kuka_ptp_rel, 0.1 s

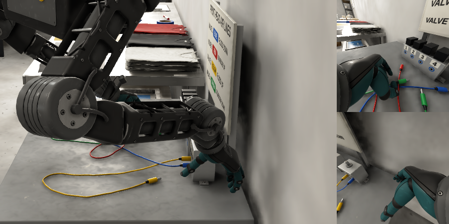R joints -52 14 3 132 22 -47 37, 241 -211 102, -3 53 -85, 90 -36 -26, 96, tips 15 -12 123, 21 106 124, 4 106 125, -13 107 122. L joints -11 53 -32 93 -20 -23 129, 450 371 28, 37 -44 -82, -77 -64 0, 10, tips 17 -29 106, 18 -64 108, 6 -43 74, -10 -40 66. Torso joints 585. Base. Camera -558 -1109 666, 57 76 -32, 80 -60 2

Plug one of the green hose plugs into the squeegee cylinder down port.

R: PTP_REL {A1 0.02, A2 0.06, A3 0.07, A4 -0.01, A5 0.07, A6 -0.01, A7 -0.01}
L: PTP_REL {A1 1.32, A2 -1.63, A3 -0.63, A4 -1.40, A5 -0.33, A6 0.43, A7 -0.68}
